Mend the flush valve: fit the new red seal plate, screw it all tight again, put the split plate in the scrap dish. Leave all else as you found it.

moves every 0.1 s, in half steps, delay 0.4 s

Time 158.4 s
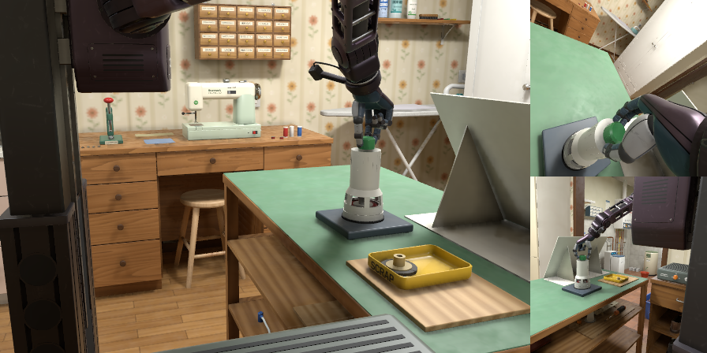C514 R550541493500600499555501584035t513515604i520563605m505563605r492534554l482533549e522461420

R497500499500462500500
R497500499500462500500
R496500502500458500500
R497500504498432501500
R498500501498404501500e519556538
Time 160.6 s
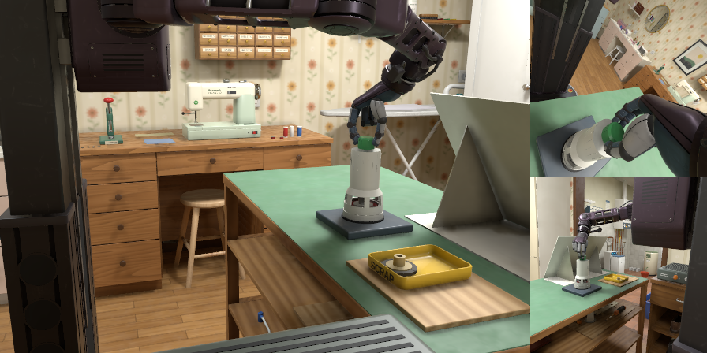C514 R551540493500600499427501568027t513519605i520558606m505558606r492534555l482532550e527482432

R496498502499548498500i499492498r500500498
R498500501499582498500t502514496r500500498l500500498e482480433
R498500501499606498500
R498500501502608499500t503514496r500500498l500500498e477446445
R499500503502600499500
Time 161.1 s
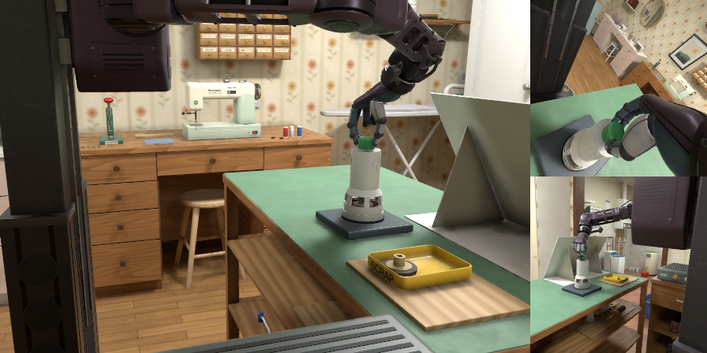C514 R551541493500600499434501575024t512521604i520557605m505558605r492534552l483533547e527481430

R498498501502576499500
R497498504502554499500r500501498l500501499
R499500503502542499500
R498498501500538500500e498428546
R496500500498536501500e497448535
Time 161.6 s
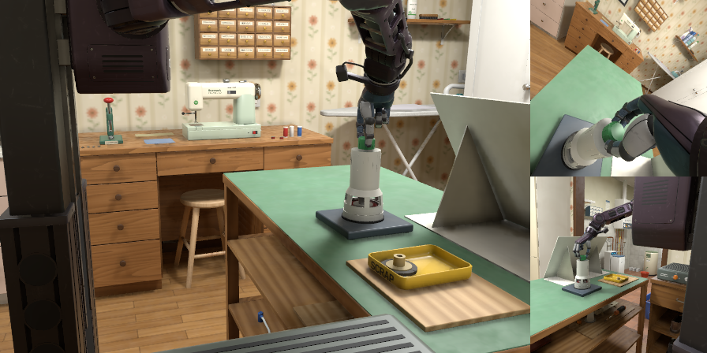C514 R551541493500600498510502599024t513521604i520557605m505558605r492533550l482533545e522470418

R495500503498536501500
R494502501500548500500r499501499l500501499
R496502500500576500500
R498500501499604498500
R498498501501618497500t505513497r500501499
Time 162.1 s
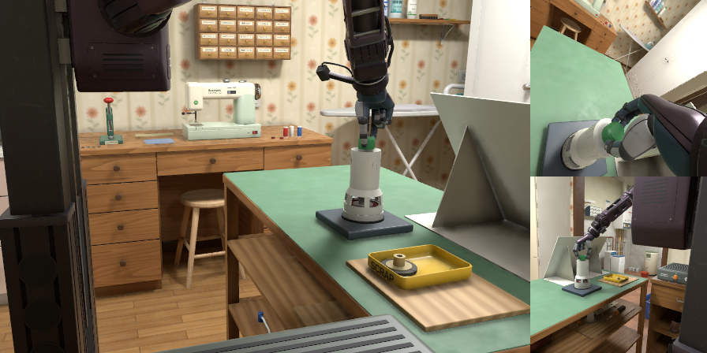C514 R551541493500600499543501590024t512521604i520557605m505557605r492534548l482534544e521454425

R498500501501624497500e525524563
R496500502499624498500e525484604
R496500502497624499500e517446631
R496500502497622499500e502434642
R496500502497624499500e488440645
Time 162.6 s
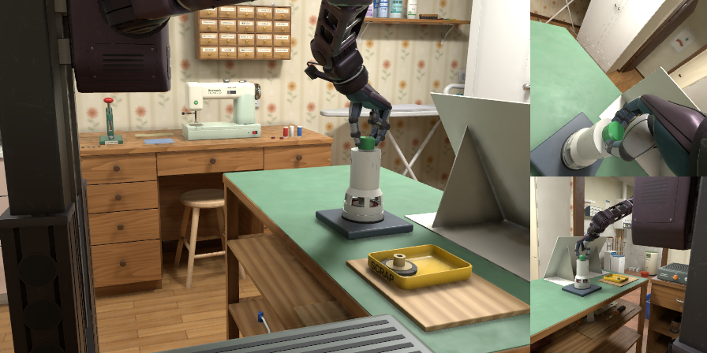C514 R551541493500600499593500537024t513521604i520558605m505558605r491535547l482535543e524467422

R498500501497624499500e478454634
R498498501497610499500e478476607
R496498502499568498500
R496500502500528500500t501515496m500494498
hold
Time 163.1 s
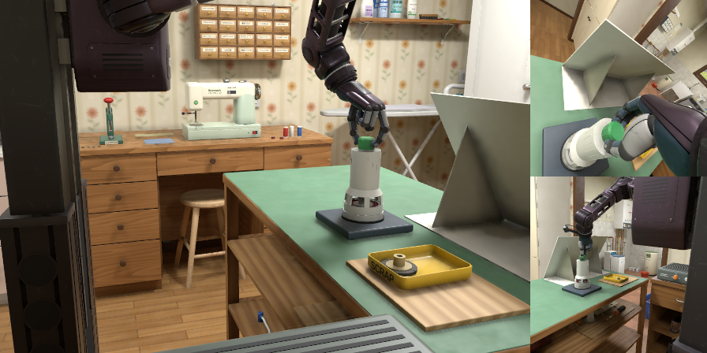C514 R551541493500600500579500439024t514521604i520557605m505557605r492536547l482535543e526457451

hold
Rt501510498i499495499m500496499
R498500501498496501500t500502500i500499500m500499500
R498500501498484501500t500498500i500501500m500501500
R498500501500464500500t500496500i500504500m500503500
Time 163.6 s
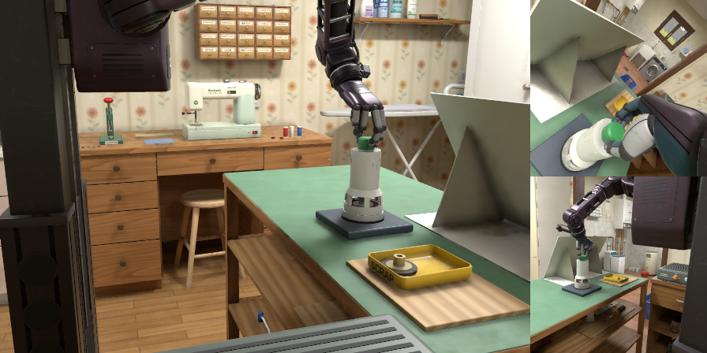C514 R551541493501600499549499413024t513521604i520557605m505557605r492536547l482535543e523454465

R498500501500430500500m500504500
R496500502501400502500m500503500e507490429
R496498500499384503500i500502500m500502500r500500501l500500501e510498401
R496498500501380502500r500498505l501498502e511520380
R496498502501378502500m500501500r500499504l500499504e508544360
R496500502503378501500i500501500m500501500r500498504l500499503e498568349
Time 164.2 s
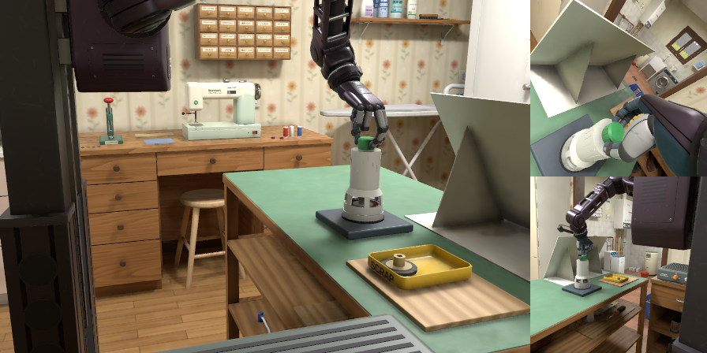C514 R551541493501600499568499427031t513517604i520561605m505560605r492536547l482535543e523452462

R500498500502378499500r500500504e485574355
R499498498502382499500t499499500r500500504l500500501e478546395
R500498500502404499500l500500501
R499498503502428499500r500500502l500500501
R500498504501444502500l500500501
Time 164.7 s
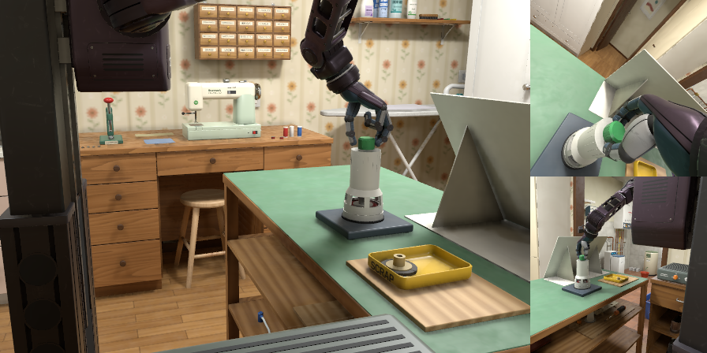C514 R550541493499600498598501519034t513516604i520563605m505563605r492534551l482533546e525459433

R497500504501446502500l500500501
R500498500500452500500l501500501e499460530
R503496501501458497500l501500502
R501498502502460499500
R498500501500460500500
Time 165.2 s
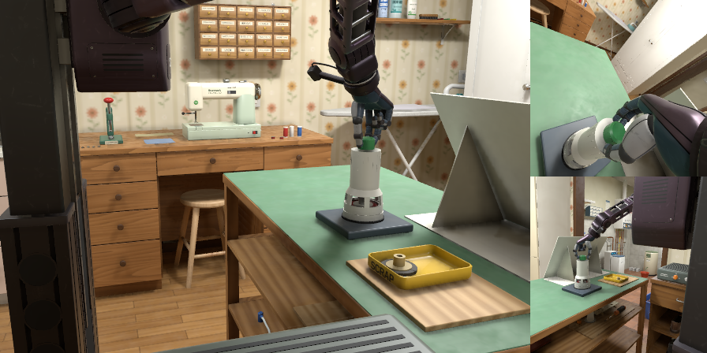C514 R550541493500600498558501582035t512515604i520563605m505563605r492534555l482533548e522461420

R497500499500460500500
R498498501500460500500
R496500502500454500500
R496500502498428501500
R498500501498398501500e520554544
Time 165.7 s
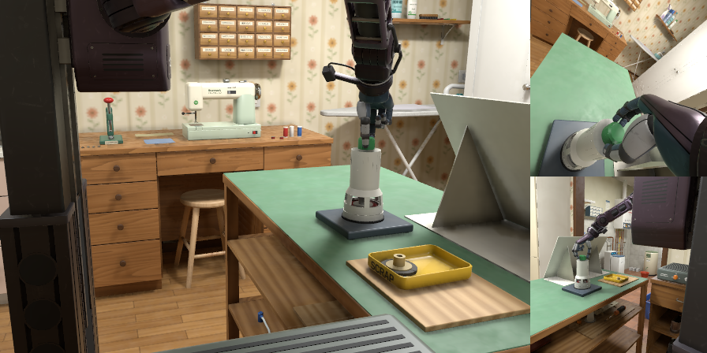C514 R551541493500600499524501597035t512515604i520563605m505563605r492534556l482533550e522463419

R499498503501382502500
R498498505501388502500
R496500504500428500500
R496500502500470500500
R497498499
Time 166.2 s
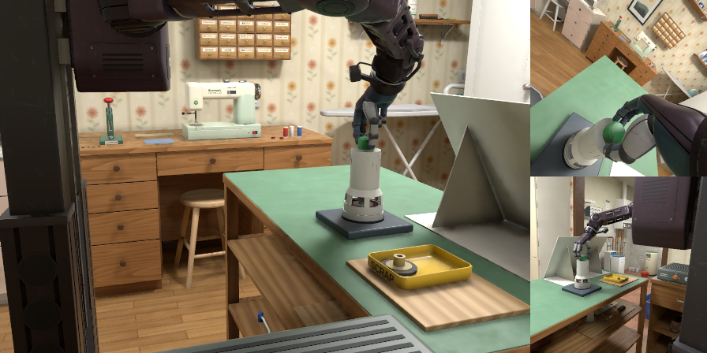C514 R551541492500600498471502596035t512515604i520563605m505563605r492534556l482533550e524477420

hold
Rt500501500i500499500m500499500
Rt500505500i500495500m500495500
hold
Ri500495500m500495500
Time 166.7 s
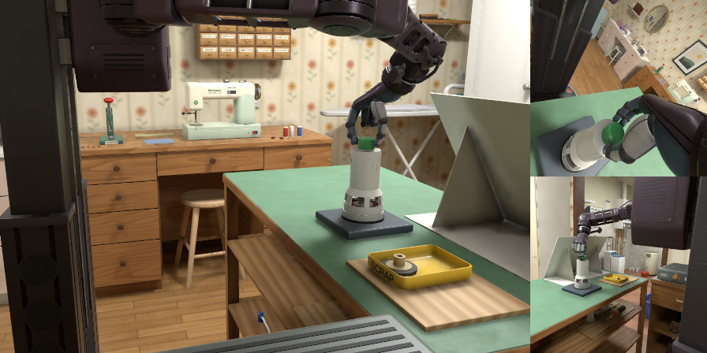C514 R551541493500600500427500568035t512515604i520563605m505563605r492534556l482533550e527482432

Rt500499500i500495500m500495500
Rt500499500i500499500m500499500
Rt501506499i499498499m500498499r500500499l500500499
Rt501512498i499495499m500495498r500500497l500500498
Rt501515497i499493498m500493497
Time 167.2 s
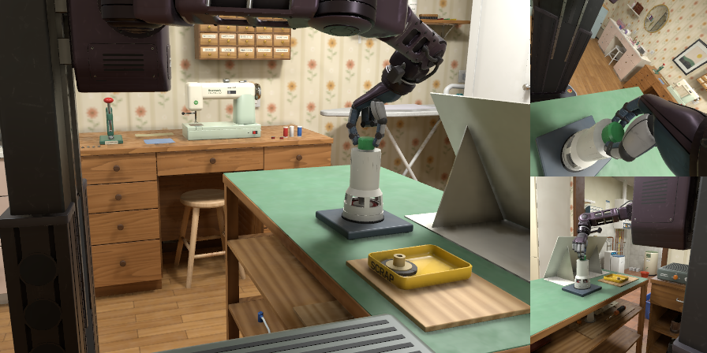C514 R551541493500600499427500569027t512518604i520558606m505558606r492534556l482533550e527482432

R498498501499510498500l501500498
R498498501499526498500t501514497i499491498m500491497r500500498l501500498e495490476
R498498501499556498500r500500498
R498498501499588498500r500500498l500500498
R498498501501606497500r500500498l500500498
R498498501501606497500e477436449
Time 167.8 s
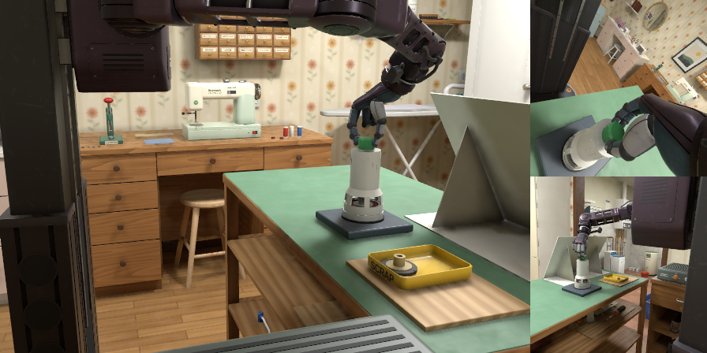C514 R551541493500600499430501572024t512520604i520557605m506558605r492534553l482533548e527482431

R498498501502598499500r500500498l500500498
R498498501502574499500
R498498501502552499500e496430518
R498498501502538499500t502514496r500501499l500501499
R498498501502536499500
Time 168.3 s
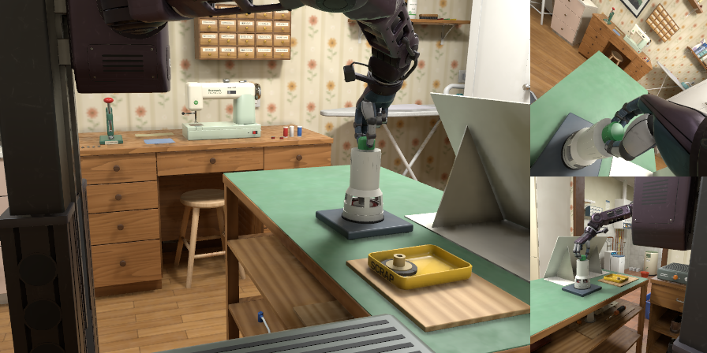C514 R551541493501600498498502600024t512521604i521557605m506558605r492534550l482533545e523474418

R496500500500534500500e497456529
R496498500499534503500
R496500500499548503500r499501499l500501500
R496500500500576500500e504580455
R497498499499604498500
